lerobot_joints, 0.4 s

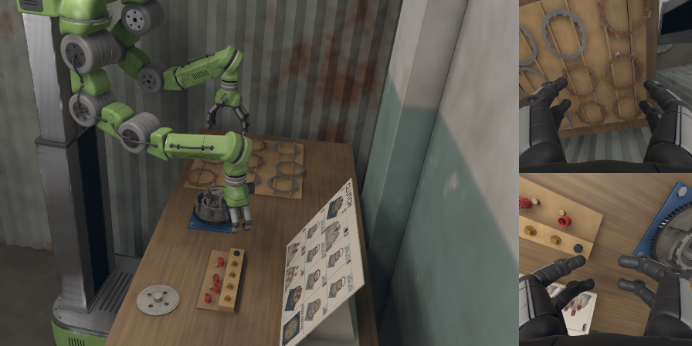R joints 15 -2 66 40 138 127 1, 545 -312 79, 5 4 -100, -48 87 1, 42, tips 18 -34 135, 18 24 131, -18 24 131, -18 -24 131. L joints -7 -41 89 71 74 -164 73, 404 161 150, 1 0 -100, -99 14 -1, 111, tips 18 63 147, 18 -63 147, -18 -63 147, -18 63 147. Torso joints 772. Base. Camera 762 -1493 975, -12 85 -51, 98 18 8
{"right_j1.pos": 15.2, "right_j2.pos": -1.9, "right_j3.pos": 66.2, "right_j4.pos": 39.7, "right_j5.pos": 137.8, "right_j6.pos": 127.0, "right_j7.pos": 1.3, "right_grip.pos": 33, "right_thumb_x.pos": 18.4, "right_thumb_y.pos": -33.7, "right_thumb_z.pos": 135.1, "right_index_x.pos": 18.4, "right_index_y.pos": 24.2, "right_index_z.pos": 130.6, "right_middle_x.pos": -18.4, "right_middle_y.pos": 24.2, "right_middle_z.pos": 130.6, "right_ring_x.pos": -18.4, "right_ring_y.pos": -24.1, "right_ring_z.pos": 130.6, "left_j1.pos": -6.5, "left_j2.pos": -41.4, "left_j3.pos": 88.9, "left_j4.pos": 71.3, "left_j5.pos": 74.3, "left_j6.pos": -164.2, "left_j7.pos": 72.9, "left_grip.pos": 88, "left_thumb_x.pos": 18.4, "left_thumb_y.pos": 63.3, "left_thumb_z.pos": 146.7, "left_index_x.pos": 18.4, "left_index_y.pos": -63.3, "left_index_z.pos": 146.6, "left_middle_x.pos": -18.4, "left_middle_y.pos": -63.3, "left_middle_z.pos": 146.6, "left_ring_x.pos": -18.4, "left_ring_y.pos": 63.2, "left_ring_z.pos": 146.7, "t1.pos": 771.7, "forward.pos": 0.0, "left.pos": 0.0, "turn_left.pos": 0.0}

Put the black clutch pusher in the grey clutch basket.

{"right_j1.pos": 18.9, "right_j2.pos": 7.6, "right_j3.pos": 56.7, "right_j4.pos": 34.9, "right_j5.pos": 144.1, "right_j6.pos": 118.6, "right_j7.pos": -4.5, "right_grip.pos": 23, "right_thumb_x.pos": 18.4, "right_thumb_y.pos": -22.9, "right_thumb_z.pos": 130.2, "right_index_x.pos": 18.4, "right_index_y.pos": 21.7, "right_index_z.pos": 130.7, "right_middle_x.pos": -18.4, "right_middle_y.pos": 21.7, "right_middle_z.pos": 130.7, "right_ring_x.pos": -18.4, "right_ring_y.pos": -21.7, "right_ring_z.pos": 130.8, "left_j1.pos": -10.1, "left_j2.pos": -46.7, "left_j3.pos": 83.9, "left_j4.pos": 78.8, "left_j5.pos": 67.7, "left_j6.pos": -156.6, "left_j7.pos": 57.7, "left_grip.pos": 88, "left_thumb_x.pos": 18.4, "left_thumb_y.pos": 63.5, "left_thumb_z.pos": 147.0, "left_index_x.pos": 18.4, "left_index_y.pos": -63.8, "left_index_z.pos": 146.9, "left_middle_x.pos": -18.4, "left_middle_y.pos": -63.8, "left_middle_z.pos": 146.9, "left_ring_x.pos": -18.4, "left_ring_y.pos": 63.7, "left_ring_z.pos": 146.9, "t1.pos": 772.8, "forward.pos": -0.1, "left.pos": 0.1, "turn_left.pos": 0.0}
